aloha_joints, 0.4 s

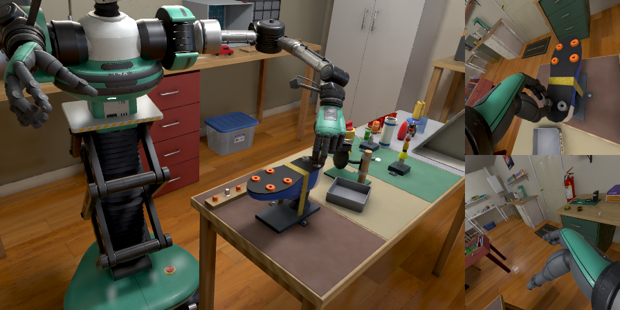R joints 62 64 -35 133 -140 78 -60, 527 -187 409, 63 56 -54, 70 -72 6, 96, tips 15 -12 123, 21 106 124, 4 106 125, -13 107 122, -28 104 102. L joints 109 77 -111 86 118 -52 -43, 527 402 170, -1 0 -100, -76 65 0, 20, tips 16 -29 124, 24 -64 126, 6 -64 125, -10 -41 62, -21 -39 57. Torso joints 263. Base. Camera 1136 -254 614, -75 47 -46, 51 86 5
[1.901, 1.340, -1.944, 1.496, 2.063, -0.911, -0.745, 0.21, 0.016, -0.029, 0.124, 0.024, -0.064, 0.126, 0.006, -0.064, 0.125, -0.010, -0.041, 0.062, -0.021, -0.039, 0.057, 1.087, 1.119, -0.607, 2.328, -2.448, 1.370, -1.049, 1.00, 0.015, -0.012, 0.123, 0.021, 0.106, 0.124, 0.004, 0.106, 0.125, -0.013, 0.107, 0.122, -0.028, 0.104, 0.102, 0.263, 0.000, 0.000, 0.000]

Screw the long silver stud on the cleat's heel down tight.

[1.909, 1.357, -1.947, 1.527, 2.017, -0.886, -0.671, 0.21, 0.016, -0.030, 0.124, 0.024, -0.064, 0.125, 0.006, -0.063, 0.125, -0.010, -0.040, 0.066, -0.021, -0.039, 0.059, 1.087, 1.119, -0.607, 2.330, -2.448, 1.371, -1.048, 1.00, 0.015, -0.012, 0.123, 0.021, 0.106, 0.124, 0.004, 0.106, 0.125, -0.013, 0.107, 0.122, -0.028, 0.104, 0.102, 0.263, 0.000, 0.000, 0.000]
